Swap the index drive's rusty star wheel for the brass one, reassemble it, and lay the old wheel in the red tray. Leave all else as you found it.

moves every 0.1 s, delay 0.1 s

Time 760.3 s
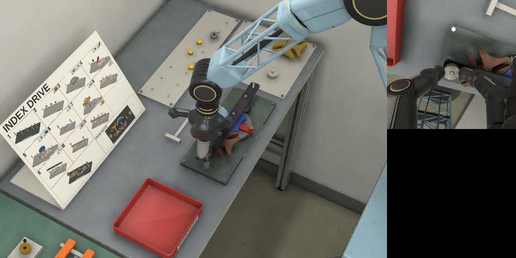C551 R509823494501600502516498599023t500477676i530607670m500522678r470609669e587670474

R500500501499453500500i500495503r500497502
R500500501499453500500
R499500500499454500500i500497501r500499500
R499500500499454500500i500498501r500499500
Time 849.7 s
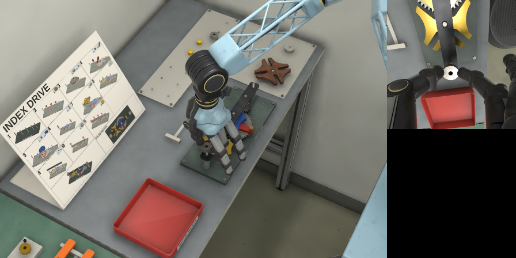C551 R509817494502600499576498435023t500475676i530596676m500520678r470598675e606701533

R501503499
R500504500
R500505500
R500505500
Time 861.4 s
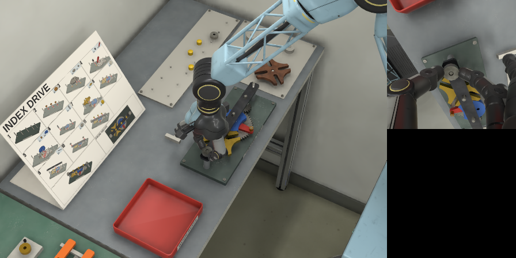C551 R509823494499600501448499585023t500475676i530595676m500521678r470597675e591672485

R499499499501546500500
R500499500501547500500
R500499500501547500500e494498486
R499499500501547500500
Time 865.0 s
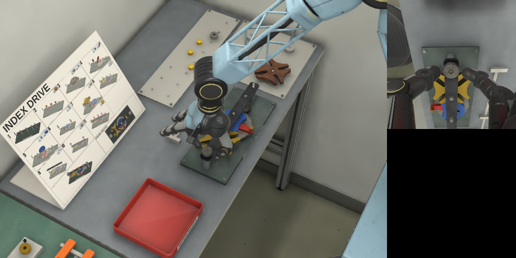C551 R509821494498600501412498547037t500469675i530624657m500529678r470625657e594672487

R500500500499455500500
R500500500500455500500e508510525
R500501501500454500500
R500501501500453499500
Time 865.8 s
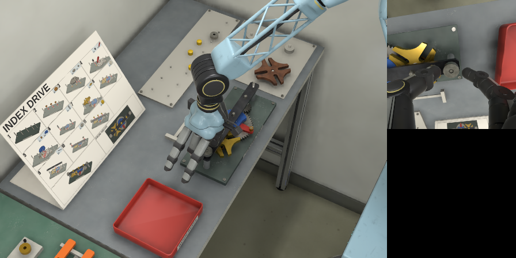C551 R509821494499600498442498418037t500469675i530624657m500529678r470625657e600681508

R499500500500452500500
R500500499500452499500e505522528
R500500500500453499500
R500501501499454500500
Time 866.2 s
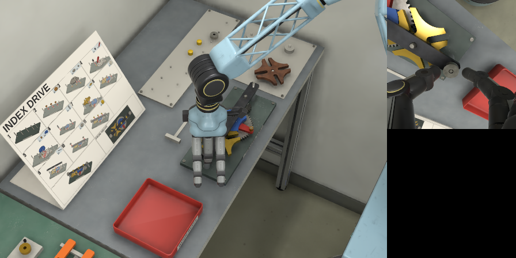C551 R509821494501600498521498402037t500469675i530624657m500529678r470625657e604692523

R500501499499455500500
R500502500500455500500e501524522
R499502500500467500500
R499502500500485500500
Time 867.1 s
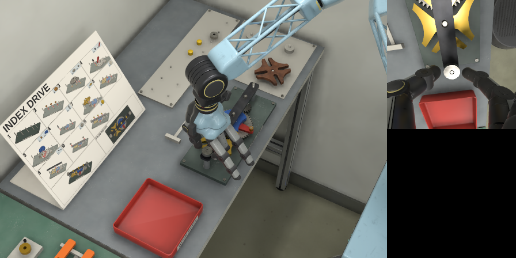C551 R509822494501600499576498435037t500469675i530624657m500529678r470625657e605702532

hold
Rt500504500m500495500
Rt500504500m500495500
R500500500m500501500
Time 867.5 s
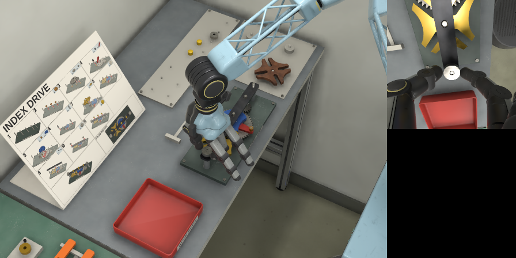C551 R509822494501600499576498435029t500472675i530624657m500525678r470625657e604702533

R500500500500512500500t500504501m500501500
R500500500500531500500t500501500m500495499r500499501
R501500500500543500500t500504499i500495505m500488497r500494505e497480481
R501500500500546500500t500507497i500493506m500484495r500493506
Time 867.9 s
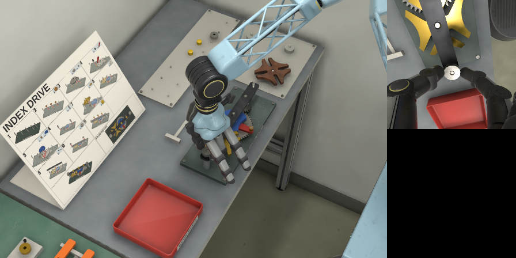C551 R509822494501600498560498420026t500475676i530624657m500524678r470625657e604698529

R500500500500546500500t500508497i500493506r500492506
R500499500501546500500t500510497i500492506m500485495r500492506e496480477
R500499500501547500500t500509497i500492506r500492506
R500499500500548500500i500492506r500492505
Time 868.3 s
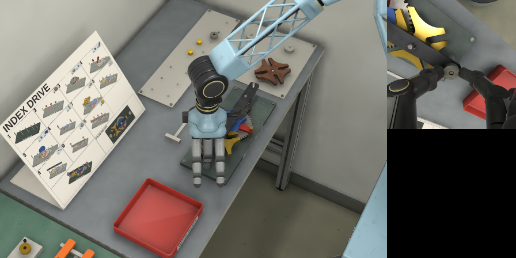C551 R509823494500600498494498400023t500475676i530617664m500522678r470616664e602689520

R500499500500548500500i500492505r500492505
R501499500501547500500i500492505r500492505e495483474
R501499500501547500500i500494504r500492505
R500499500500547500500i500493504r500492505
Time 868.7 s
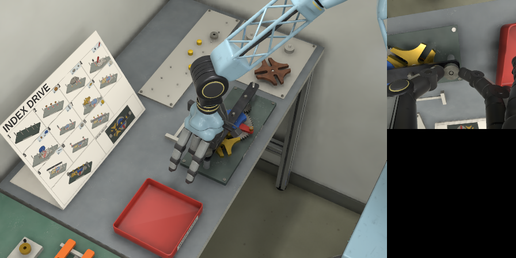C551 R509823494499600499428498430023t500476676i530606671m500521678r470606670e599681508

R500499499500548500500i500496502r500492504
R500499499501548500500
R500499499501547500500i500498501e493490476
R500499499501547500500i500497501r500498501
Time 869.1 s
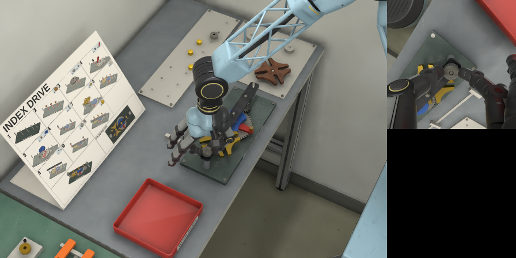C551 R509823494498600500400498496023t500475676i530601674m500521678r470597675e596676496

R500499500501547500500
R500499499501547500500
R500499499500546500500i500497501e494495482
R499499499500546500500
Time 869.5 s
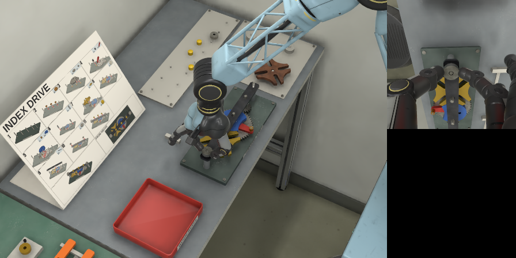C551 R509823494499600501423498563023t500475676i530598675m500521678r470595676e592672486

R499499499501546500500
R499499499501545500500
R499499499501546500500
R499499500501547500500e494498486
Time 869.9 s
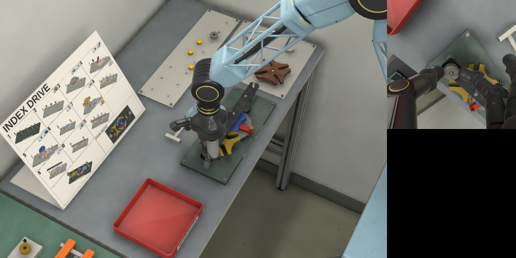C551 R509823494500600502482498598023t500476676i530595676m500522678r470595676e589671478

R499499499501547500500
R499499500500547500500
R499499500500548500500
R499499500501548500500
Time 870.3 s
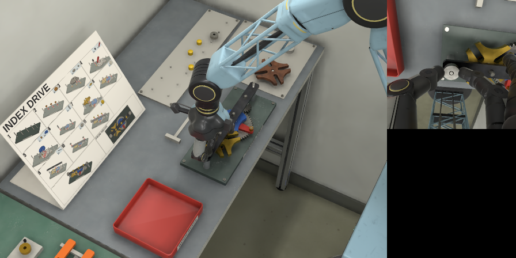C551 R509823494501600501559498580023t500476676i530595676m500522678r470595676e585670470

R499499500501547500500
R499499500501547500500
R499499500500548500500e495500489
R499499500500544500500
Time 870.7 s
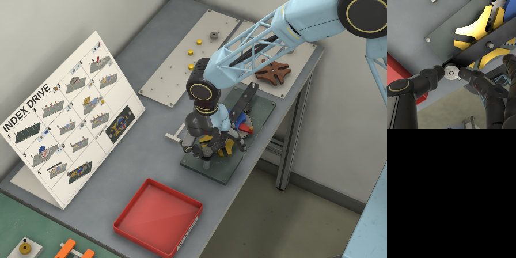C551 R509823494502600500598498520023t500476675i530595676m500522678r470595676e582670464

R499499500500527500500
R499499500501509500500
hold
hold
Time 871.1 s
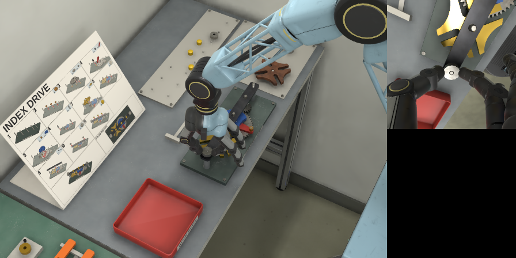C551 R509823494502600500599498486023t500476675i530595676m500522678r470595676e581670462

R499498500500497500500t500507498m500488496
R499497500500494500500t500502499m500496499
R499496500500487500500t500499500m500501500
R500496500500480500500
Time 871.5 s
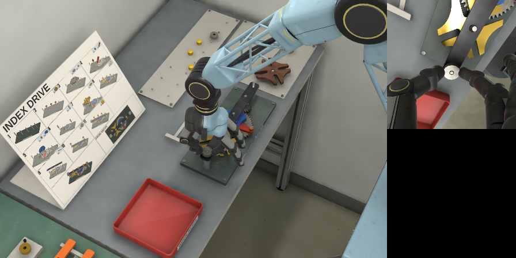C551 R509823494502600500599498489024t500476676i530595676m500523679r470595676e581670462

R500497501499468500500t500498500m500500499
R500498501499457500500
R500499501500453500500t500496500m500502499e508499516
R501500499500453500500t500495500i500510495m500505500r500510495
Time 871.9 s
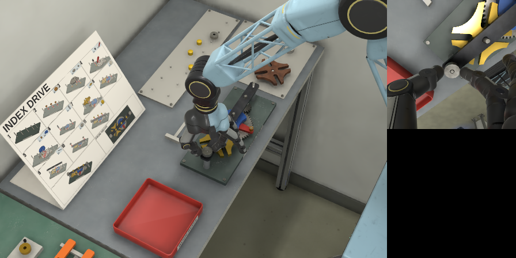C551 R509821494502600501594498535028t500474676i530595676m500525678r470595676e584670465

R501500500499454500500i500519489m500504500r500517491
R500500500499454500500i500520488r500519489
R500500500499454500500i500518488r500515490
R501500500499454500500i500511492r500511492
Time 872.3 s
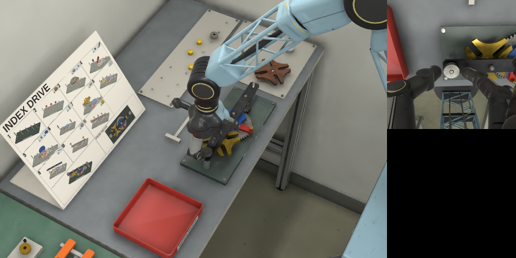C551 R509821494501600502547498588036t500470676i530611667m500528678r470610668e587670471

R501500500500454500500i500507494r500509493e509501517
R501500500500454500500i500503497r500506494
R501500501499455500500i500505496r500504496
R500500500499455500500i500503497
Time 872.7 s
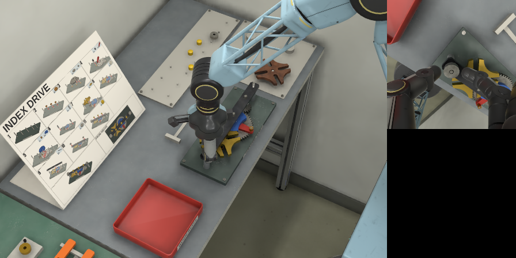C551 R509821494500600503478497598036t500469676i530620661m500529678r470622660e590670478

R500500500499454500500i500504496
R500500500499454500500i500502498
R500501501499454500500e509506522
R501500501500454500500
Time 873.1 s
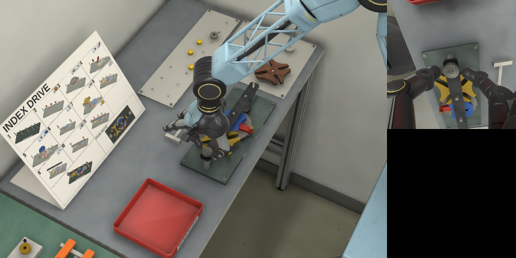C551 R509821494498600501415498553036t500469676i530625657m500529678r470624657e594672488

R501500500500455500500
R500500500499455500500e508509525
R499500501499454500500
R500501501499453500500
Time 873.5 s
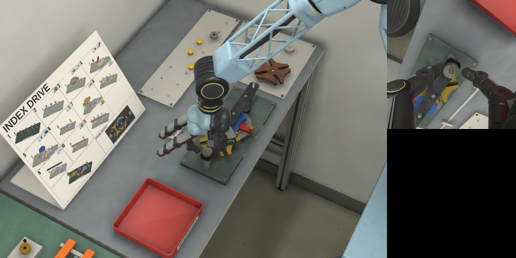C551 R509821494498600500400498494036t500469676i530625656m500529678r470624657e597675495

R500500499500453499500e507513527
R500500500500453499500
R500501501499452500500
R500501500499452500500
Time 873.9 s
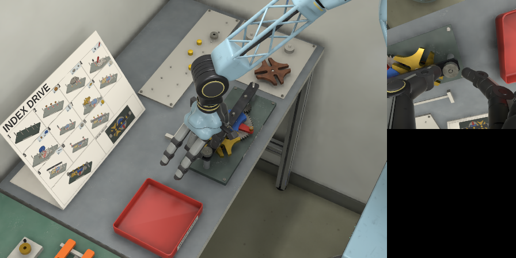C551 R509821494499600499429498429036t500469676i530625656m500529678r470624657e600680507

R500500500500452500500e506519528
R500500500500453500500
R500501500499453500500
R500501500499454500500
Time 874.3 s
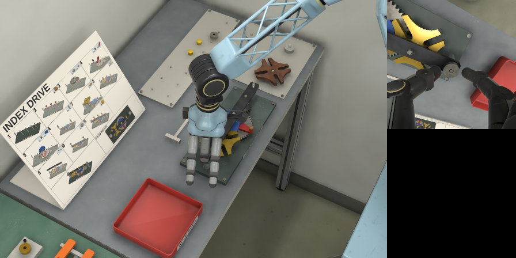C551 R509821494500600498495498400036t500469676i530625656m500529678r470624657e603688519

R500501500500454500500e503523524
R500502500500454500500
R499502500500460499500
R499501500500478499500
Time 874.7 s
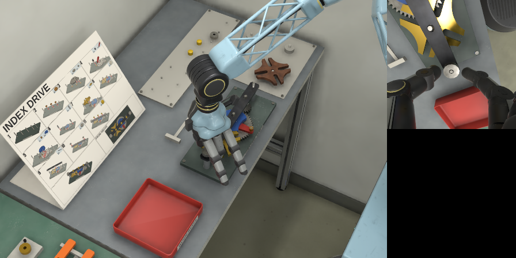C551 R509821494501600498562498422036t500469676i530625656m500529678r470624657e605698529

hold
hold
hold
R501502500t500502500m500497500
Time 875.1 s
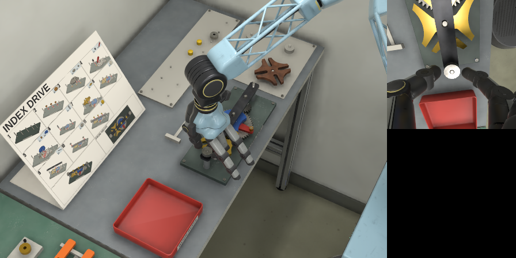C551 R509822494502600499576498435036t500469676i530625656m500529678r470624657e604701532

Rt500504500m500495500
R500501500t500504500m500495500
Rt500504500m500495500
Rt500504500m500495500
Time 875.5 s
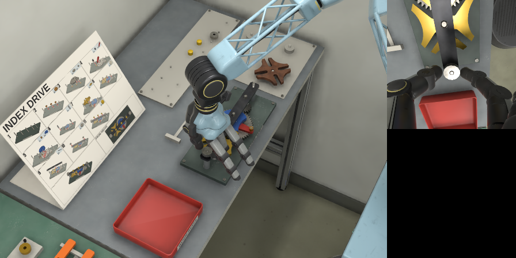C551 R509822494502600499576498435029t500472676i530625656m500525678r470624657e604701532

R500500500500503500500t500504500m500500499
R500500500500519500500t500501500m500500499e500493494
R500501500501537501500t500502499i500498502m500493498r500499501
R500500499501545501500t500505498i500493506m500487496r500494505
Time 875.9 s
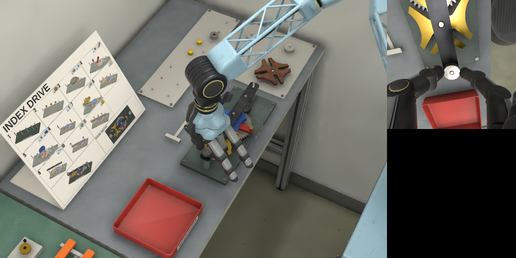C551 R509822494502600498567497426026t500475676i530625656m500524678r470624657e604699530

R500499499500546500500t500508497i500493506m500483495r500493506e497480479
R500499500500546500500t500509497i500492506r500492506
R500499501500546500500i500492506r500492506
R500499500501547500500i500492506r500492506e496481476
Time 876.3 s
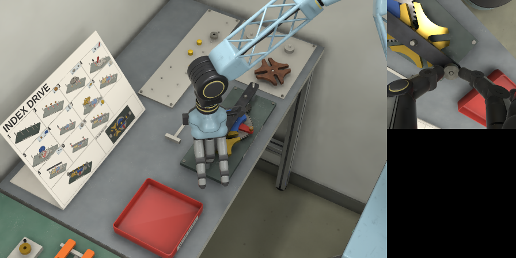C551 R509823494500600498495498400023t500475675i530617663m500522678r470616663e602688518

R500499500501548500500i500492505r500492505
R500499500500548500500i500492505r500492505
R500499500500547500500i500492505r500492505
R500499500501547500500i500492505m500487496r500492505
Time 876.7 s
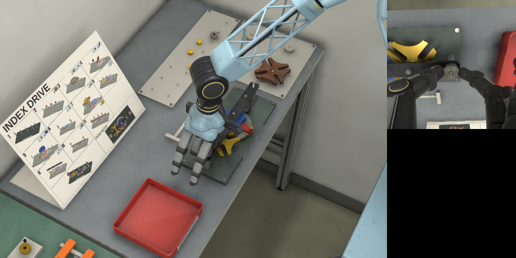C551 R509823494499600498430498429023t500475675i530607670m500521678r470607670e599680506

R501499500501547500500i500492505r500492504e494486474
R501499500501548501500i500494503r500493504
R500499500500548500500
R500499499500547500500r500496502
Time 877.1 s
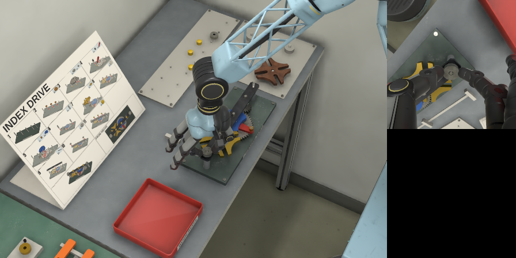C551 R509823494498600500400498494023t500475675i530598675m500521678r470598675e595675495

R500499500501547500500i500498501m500486495r500498501e493492479
R500499499501547500500
R500499499500547500500
R500499499500546500500
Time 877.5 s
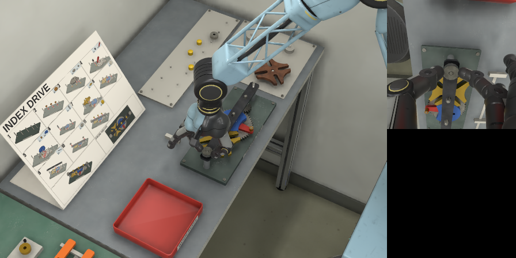C551 R509823494498600501416498554023t500475676i530596676m500521678r470596676e593673488

R500499499501546500500
R500499499501546500500
R499499499500546500500e494498485
R499499499500546500500
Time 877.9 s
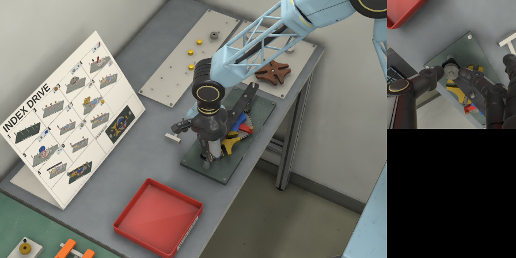C551 R509823494499600502481498598023t500475675i530596676m500521678r470596676e589671477

R499499499501547500500
R499499499501547500500
R499499499500547500500
R499499500500548500500e494499488
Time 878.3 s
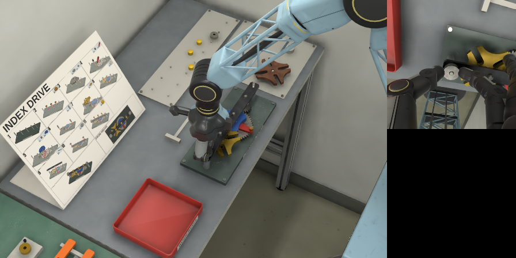C551 R509823494501600502542498591023t500475675i530596676m500522678r470596676e586670472

R499499500500548500500
R499499500500547500500
R499498499501547500500
R499499499501547499500
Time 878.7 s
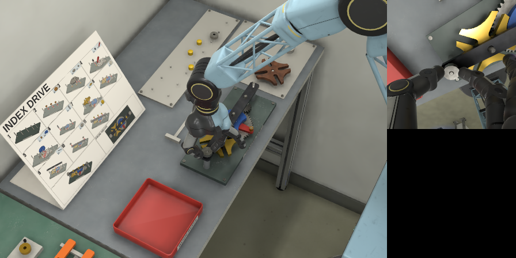C551 R509823494501600500592499539023t500476675i530596676m500522678r470596676e583670466

R499499500500538500500
R499499500500520500500e499500498
hold
hold
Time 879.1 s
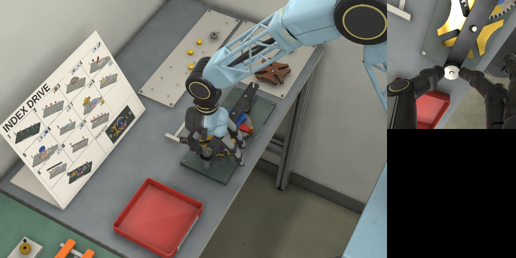C551 R509823494502600500599498486023t500476675i530596676m500522678r470596676e581670462

hold
R499498500500497500500t500505498m500492497
R499497500500494500500t500501500m500499500
R499496500500488500500t500499500m500501500
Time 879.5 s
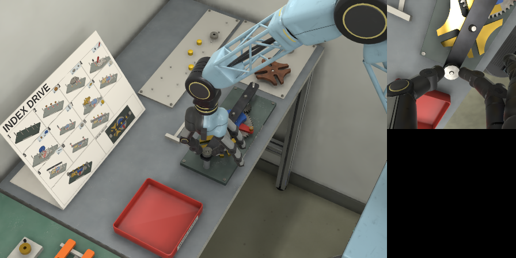C551 R509823494502600500599498488024t500476675i530596676m500523678r470596676e581670462

R500496500500480500500
R501497500500468500500t500498500m500500499
R500498500499458500500t500498500
R500499500499453500500t500495500m500504500
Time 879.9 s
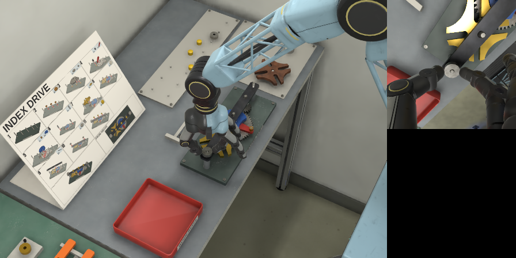C551 R509821494502600501598498518026t500475675i530596676m500524678r470596676e583670464

R500500500500453500500i500514492m500505500r500514492
R501500500500454500500i500520488m500504500r500517490e508500516
R501500500499454500500i500522486r500518489
R501501501499454500500i500516489r500516489
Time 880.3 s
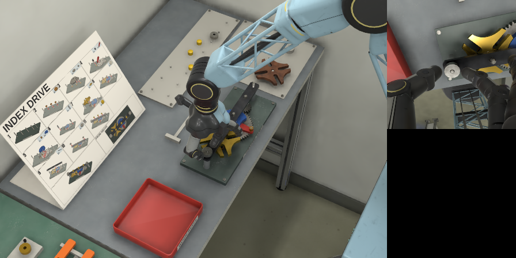C551 R509821494502600502562497578035t500471675i530607670m500528678r470606671e586669469

R500500500499454500500i500510492r500512490
R500500499499454500500r500508493
R501500500499454500500i500503497
R501500500499455500500r500503497e509502518
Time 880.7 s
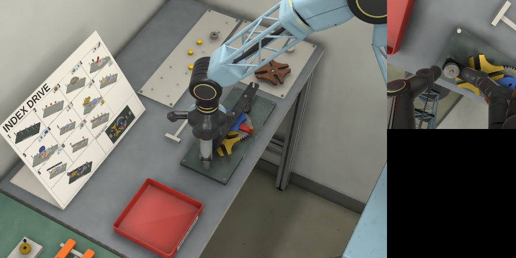C551 R509821494500600502487498599036t500470675i530622659m500529678r470620661e589670477

R501500500500455500500i500503497r500503497
R500500501500454500500i500504496r500503497
R500500500499454500500r500503497
R500500500499454500500r500507494e509506523
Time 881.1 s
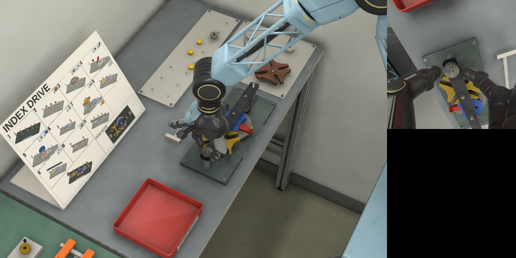C551 R509821494499600502426498567036t500470675i530622660m500529678r470618663e593671485

R500500501499454500500
R500500501499455500500r500508493
R500501500499455500500r500503497
R500500500500454500500
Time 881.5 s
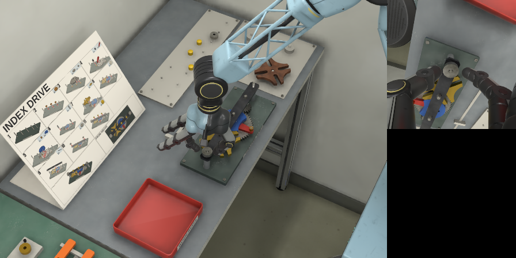C551 R509821494498600500401498512036t500470675i530622660m500529678r470624658e596674492

R500500501500453500500e508512526
R500500500499453500500
R500501501499453500500
R500501500500452500500
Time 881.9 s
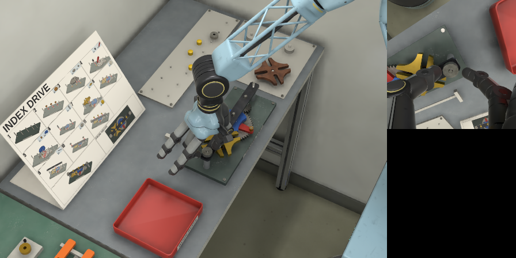C551 R509821494498600499418498444036t500470675i530622660m500529678r470625657e599678503

R500500500500452499500e506518529
R500500500500452499500
R500501501499452500500
R500501499499453500500
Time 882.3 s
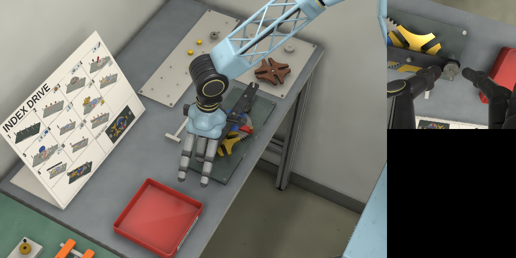C551 R509821494500600498477498403036t500470675i530622660m500529678r470625657e602686515

R500500500500454500500e504521525
R500501500500455500500
R500502500500455500500
R500502500500460500500
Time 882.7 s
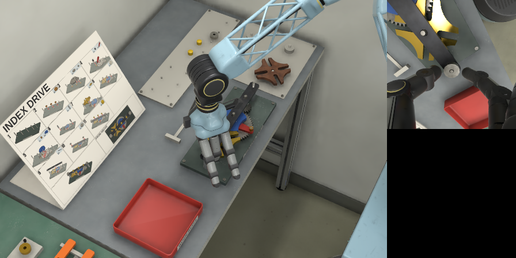C551 R509821494501600498547498412036t500470675i530622660m500529678r470625657e604695526

R499501499500477500500e500514512
hold
hold
hold
